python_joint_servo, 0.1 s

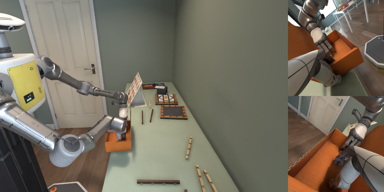R joints 45 17 -68 83 62 -49 -24, 547 100 799, 0 0 -100, 3 100 0, 51, tips 13 16 134, 25 83 136, 6 84 136, -11 84 131. L joints 23 43 -32 91 81 -70 -63, 555 269 808, 0 0 -100, -5 100 0, 29, tips 17 -39 134, 25 -83 135, 7 -85 135, -11 -83 132. Torso joints 836. Base. Camera 651 -824 1524, 7 92 -39, 100 -9 -2
right.servo_j([0.792, 0.298, -1.191, 1.456, 1.090, -0.862, -0.426])
right.gripper.move(0.051)
right.move_thumb(0.013, 0.016, 0.134)
right.move_index(0.025, 0.083, 0.136)
right.move_middle(0.006, 0.084, 0.136)
right.move_ring(-0.011, 0.084, 0.131)
left.servo_j([0.404, 0.755, -0.561, 1.596, 1.417, -1.224, -1.095])
left.gripper.move(0.029)
left.move_thumb(0.017, -0.039, 0.134)
left.move_index(0.025, -0.083, 0.135)
left.move_middle(0.007, -0.085, 0.135)
left.move_ring(-0.011, -0.083, 0.132)
torso.move(0.836)
base.move(0.000, 0.000, 0.000)

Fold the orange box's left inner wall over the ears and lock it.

right.servo_j([0.787, 0.292, -1.197, 1.433, 1.093, -0.858, -0.435])
right.gripper.move(0.050)
right.move_thumb(0.013, 0.018, 0.134)
right.move_index(0.025, 0.086, 0.135)
right.move_middle(0.006, 0.081, 0.136)
left.servo_j([0.406, 0.761, -0.555, 1.587, 1.427, -1.229, -1.105])
left.gripper.move(0.025)
left.move_thumb(0.017, -0.043, 0.132)
left.move_index(0.025, -0.080, 0.135)
left.move_middle(0.007, -0.083, 0.135)
left.move_ring(-0.011, -0.080, 0.131)
